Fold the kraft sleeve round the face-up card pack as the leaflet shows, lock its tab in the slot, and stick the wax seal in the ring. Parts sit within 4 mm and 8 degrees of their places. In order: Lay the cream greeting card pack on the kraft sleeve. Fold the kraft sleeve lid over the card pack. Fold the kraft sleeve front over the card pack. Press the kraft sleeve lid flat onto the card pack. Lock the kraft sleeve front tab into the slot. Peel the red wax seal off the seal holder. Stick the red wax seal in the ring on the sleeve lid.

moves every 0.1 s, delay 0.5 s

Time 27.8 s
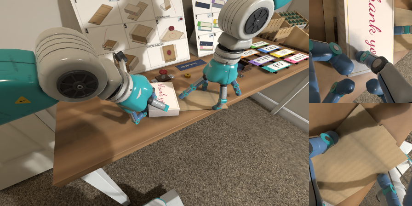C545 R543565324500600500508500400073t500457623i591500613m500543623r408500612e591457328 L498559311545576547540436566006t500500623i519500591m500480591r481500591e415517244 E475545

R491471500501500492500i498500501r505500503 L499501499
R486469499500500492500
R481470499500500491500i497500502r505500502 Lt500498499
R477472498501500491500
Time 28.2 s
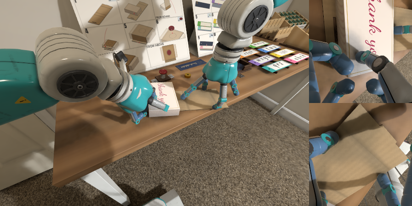C545 R543564325501600500509500400073t500457623i586500617m500543623r415500617e591456328 L498559311545576547540436566006t500500623i519500591m500480591r481500591e415517244 E475545

R474476498501500492500
R472481498501500492500r502500501 Lt500497499
R475486498501500493500
R479491499501500495500i501500499e471496500
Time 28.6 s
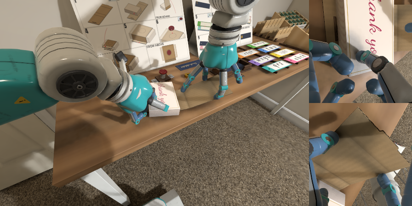C545 R540553324512599501509500400072t500457623i583500618m500543623r419500620e585449328 L498559311545576547540436566007t500501624i519500591m500480591r481500591e415517244 E475545

R486495499500501497500t500511498i502500498m500483497r499500500 Lt500497498
Rt500504500i507500495m500492499r491500495
Rt500497500i512500491m500502500r483500490
Rt500494500i511500492m500505500
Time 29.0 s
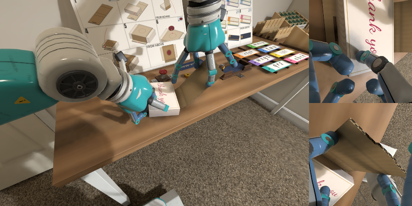C545 R530542324526597502509499400072t500457623i582500620m500543623r423500621e571445330 L498559311545576547540436566007t500501624i519500591m500480591r481500591e415517244 E475545

Rt500493500i509500493m500507500r489500492
R500499500t500496500m500505500r494500495
Ri503500497 Lt500497498
hold
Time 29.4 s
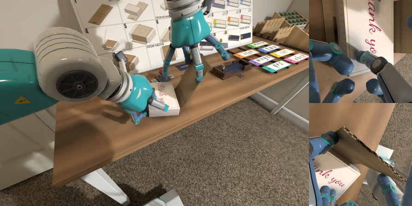C545 R524539323531595502508499400072t500457623i583500618m500543623r422500621e563443329 L498559311545576547540436566007t500500624i519500591m500480591r481500591e415517244 E475545

Ri501500499r497500497
hold
hold
R518498501500499501500t500503500m500496500r498500498
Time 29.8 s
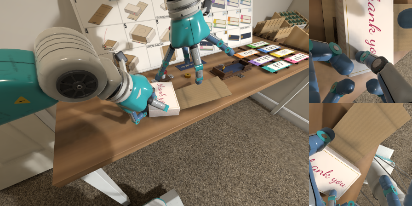C545 R524540323531595502508499400084t500451623i595500610m500548623r408500612e563444329 L498559311545576547540436566006t500500623i519500591m500480591r481500591e415517244 E475545

R538497503500499502500t500509500i498500502m500487499r499500499
R553497504500499504500t500505500i500500501m500495500r497500497
R561497504500499504500t500505500m500495500
R561500504500499503500m500496500r497500497
R559505504500500503500t500509499i498500502m500487498r499500499
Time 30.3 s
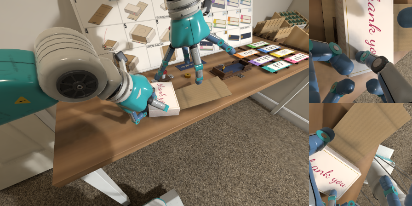C545 R524540323531595502508499400084t500451623i596500608m500549623r406500611e563444329 L498559311545576547540436566006t500500623i519500591m500480591r481500591e415517244 E475545

R555509504500500503500t500503500i501500499m500497500r497500497e557509473 Lt500496498
R552512504t500506499i501500499m500493499r497500497e552515472
R547515504500500501500t500512497i499500501m500484496r499500499
R541518504500500501500t500502500i501500499m500498500r496500497
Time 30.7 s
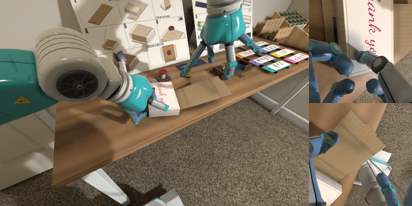C545 R544539325526597502510500400070t500458623i597500608m500541623r407500611e586441326 L498559311546576547540436566006t500500623i519500591m500480591r481500591e415517244 E475545

R526521502t500506500i500500499m500492499r497500498
R510523500t500497502i502500498m500508503r494500495
R492519499500500500500i503500497m500506502r497500497
R479509498500500501500t500498501i503500497m500504501r498500498
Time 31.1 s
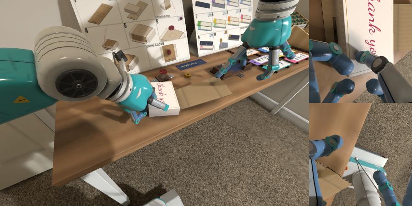C545 R569543328522598503510500401058t500463623i595500610m500534622r408500612e611444315 L498558311545576547540436566006t500500623i519500591m500480591r481500591e415517244 E475545

R473488497500500502500t500501500i503500497m500501500
R471469497500500504500t500501500
R468462497500500506500t500504499m500494499r498500499
R464464496499500508500t500508497i501500499m500487496r501500500 L498500499499499500500
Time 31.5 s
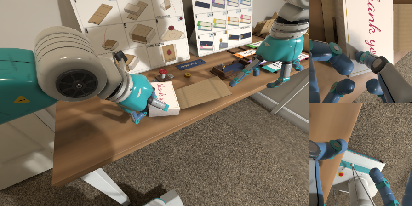C545 R580552329521598503510501401043t500470622i593500612m500526622r406500610e617448311 L498558311545576547540436566006t500500623i519500591m500480591r481500591e415517244 E475545

R458471496499500508500t500512496i498500502m500482494r504500503 L488495498495497498500
R453480495499500508500t500498501i503500497m500503501r497500498 L475489498490493494500
R449490495499500509500i506500495r497500498 L459486502482487487500t500501500
R449498495499500509500i504500496r495500496 L450488508476484483500t500503501
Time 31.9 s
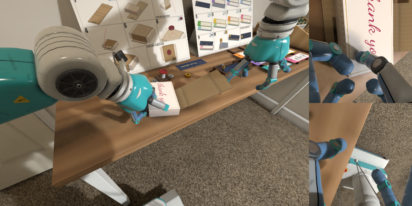C545 R570549328518598502510501401049t500469623i593500612m500531623r406500611e613448315 L498558311545576547540436566006t500500623i519500591m500480591r481500591e415517244 E475545

R451508495499500508500i503500497r495500496e466508520 L467492518483489487500t500503502
R453516495499500508500i501500499e466513519 L490495525493495494500
R461524496500500507500r498500498e468520517 L501497517
R469529497500500506500e474524513 L501498506
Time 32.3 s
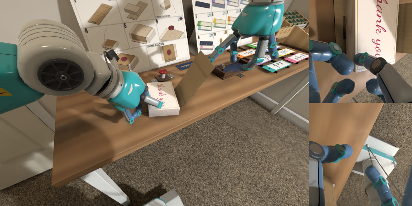C545 R552537326506600501510501401027t500478620i591500613m500518619r408500612e608444317 L493556310546577543533439572003t500497621i519500591m500480591r481500591e411516243 E475545

R478531497500500506500e482525509
R488531497500500505500e489522506
R495527499500500504500 L501498500500500500500
R499525499500500502500
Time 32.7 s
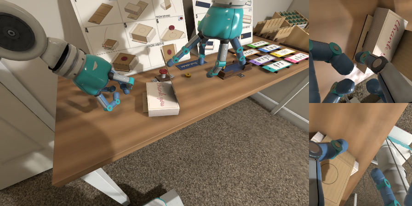C545 R530539324494600499510500401045t500470623i596500609m500529623r404500609e594447325 L479553317555577533510455589006t500500623i519500591m500480591r481500591e406513242 E475545

R499518499500500501500
R500513499r500500499 L501498499
R500507499
hold
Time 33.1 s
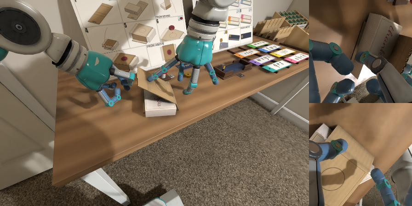C545 R519553323485599499510500401046t500470623i596500608m500529623r403500608e585458329 L479553319554577533510455589006t500500623i519500591m500480591r481500591e407513243 E475545

Rr501500500
R501499500500500500500r501500500
Rr501500500
R501499499r501500500
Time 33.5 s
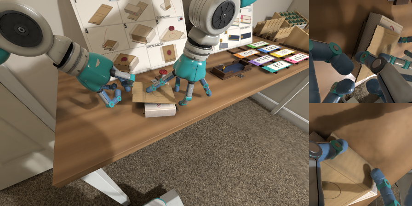C545 R518562323483599498510500401046t500470623i596500608m500529623r402500607e583464330 L479553319555577533509455589006t500500623i519500591m500480591r481500591e407513243 E475545

Rr501500500
Rr501500499 L501499500
Rr501500499 L507502500
R501500500500500499500r496500494 L513505500
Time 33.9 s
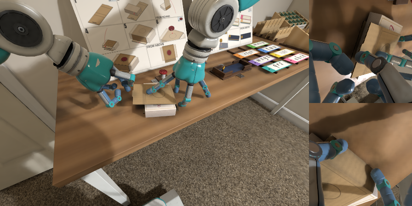C545 R518563323483598498510500401046t500470623i596500608m500529623r404500609e583465330 L479553319555577533510455589006t500500623i519500591m500480591r481500591e407513243 E475545

Rr496500494 L510509500501499500500
R501500500r495500493 L503512500
Rr499500497 L501512499500500500500
L504511500
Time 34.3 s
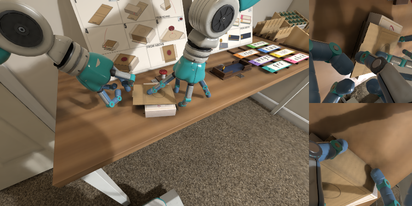C545 R518563323483598498510500401046t500470623i596500608m500529623r406500610e583465330 L480554319555577533509455589006t500500623i519500591m500480591r481500591e407513243 E475545

R500499499r499500499 L508510500
Rr499500499 L510509500
L510505500t500501500
L508502500
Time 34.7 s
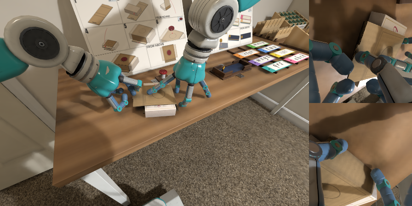C545 R518563323483599498510500401046t500470623i596500608m500529623r404500608e583465330 L483558319554577534509454589006t500500623i519500591m500480591r481500591e410515244 E475545

L509500500
L509499499t500502501
L508498499
Rm500501500 L508498500
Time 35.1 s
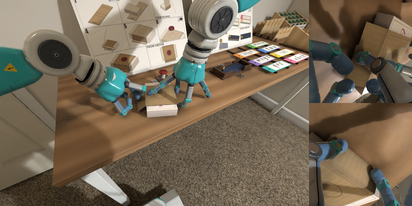C545 R518563323484599498510500401046t500470623i596500608m500529623r406500610e583465330 L485562320554577534509455589005t500499623i519500591m500480591r481500591e413516244 E475545

L509498500
Rt500501500 L508498499t500503502
R498497500m500501501r497500497 L502498499
R498495499 L496499498
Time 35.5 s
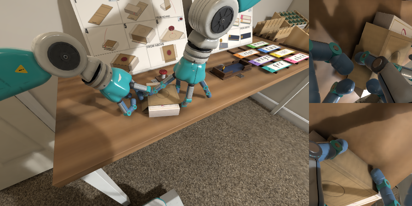C545 R519563323484599498510500401046t500470623i596500608m500529623r406500610e583465330 L488563320554577534509455589005t500499622i519500591m500480591r481500591e415517245 E475545

R499495499500500499500 L494501498t500504502
R499496500r498500498 L494503498
R500497500501499499500 L497503499
L501502500t500501501
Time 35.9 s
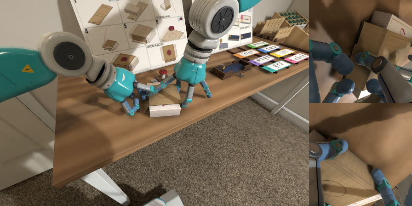C545 R519563323484599498510500401046t500470623i596500608m500530623r406500610e583465330 L490563320554577534509455589005t500499622i519500591m500480591r481500591e416516245 E475545

R500498499500500500500t500499501 L505501500
Rm500500499r498500498 L506501500
L506500500t500500501
Rm500499499 L507499500t500501501
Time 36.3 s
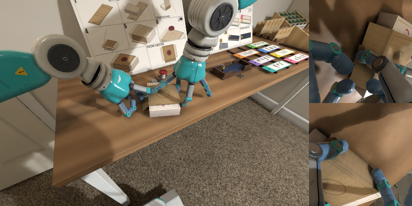C545 R519562323485599498510500401046t500471623i596500608m500530624r406500611e583464330 L487564319554577534509455589008t500502624i519500591m500480591r481500591e415517244 E475545

Rr498500498 L508498499
R498498500500500500500t500500499 L507497499
R497497500500500498500
R496497499501500496500r497500497 L503497499
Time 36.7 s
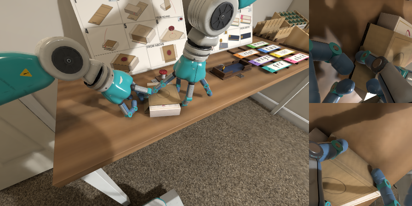C545 R519562323485599499510500401047t500470624i596500608m500530623r407500611e583464330 L488564320554577534509455589006t500500623i519500591m500480591r481500591e416517245 E475545

R496498499501500494500m500499500r496500497
R496499499501500494500
R497499499501500494500r497500497 Lt500503501
R497499500501500495500
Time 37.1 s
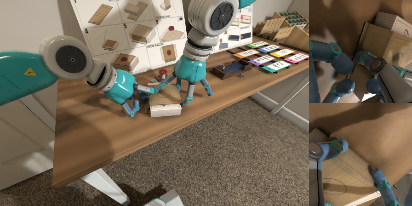C545 R519562323486599499510500401046t500470623i596500608m500530623r407500612e582464330 L490564320554577534509455589006t500499623i519500591m500480591r481500591e417517245 E475545

R498500500500500496500 L505498499t500503501
Rr502500501 L506498499
R498500499r502500501 L507498499
Rr501500501 L507498500
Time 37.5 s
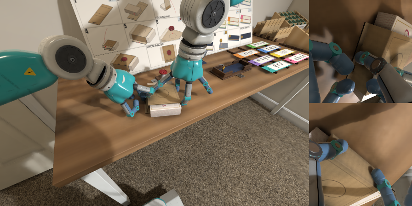C545 R518562323493600500511500401046t500470623i596500608m500530623r402500607e578463331 L490564320554577534509455589005t500499623i519500591m500480591r481500591e417517245 E475545

Rm500498500r502500501
Rt500499501r502500502
Lt500504502
Rr503500503
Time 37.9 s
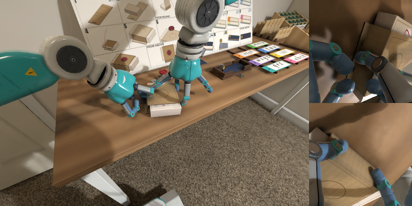C545 R518562323497600500511500401047t500470623i596500608m500530623r401500605e576463331 L490564320554577534509455589006t500500623i519500591m500480591r481500591e417517245 E475545

hold
hold
R501501500500500504500 L504498498500499499500
R503501500499499508500r505500505 L504497498500498499500
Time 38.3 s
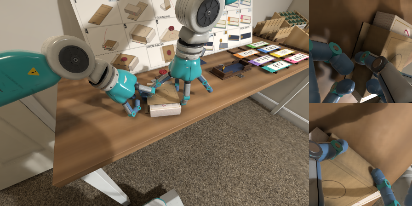C545 R518561323496600500511500401046t500470623i596500608m500530623r401500605e576463331 L491564320554577534509455589005t500499623i519500591m500480591r481500591e417517246 E475545

R504500500499499508500r505500505 L504497499t500503502
R504499500500500505500t500500499m500498499r506500505
Rr502500502 L502498499
R501499499m500499499r499500499 Lt500501501
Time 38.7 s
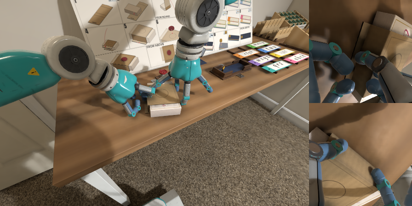C545 R518562323496600500511500401047t500470624i596500608m500530624r400500605e576463331 L491564320554577534509455589006t500500623i519500591m500480591r481500591e418517246 E475545

R500499499500500498500 L501498499
R499498499500500496500
R498498499501500495500r502500501 L500498500t500501500
R497498499501500494500t500501500m500501500 Lt500500499
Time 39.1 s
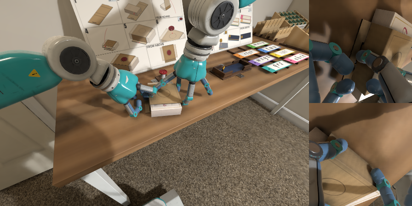C545 R520562323486599499512501401046t500470623i596500608m500529623r406500610e583464330 L492564320554577535507455589008t500502624i519500591m500480591r481500591e418517245 E475545

R498499499501500494500
R499499500501500495500r502500502 L501499499
R499500500r498500498 Lt500500501
Rr498500497 L502499499
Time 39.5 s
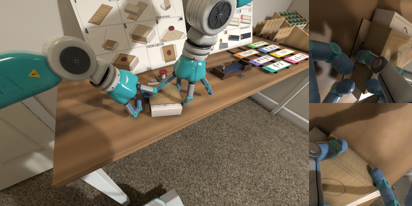C545 R519562323489599499511500401046t500470623i596500608m500529623r405500610e582464330 L492564320554577535507455589007t500501624i519500591m500480591r481500591e418517245 E475545

Rm500500501r501500500 L503499499
Rr501500500 L504500499
Rm500500501r501500500 L504500499
Rr501500500
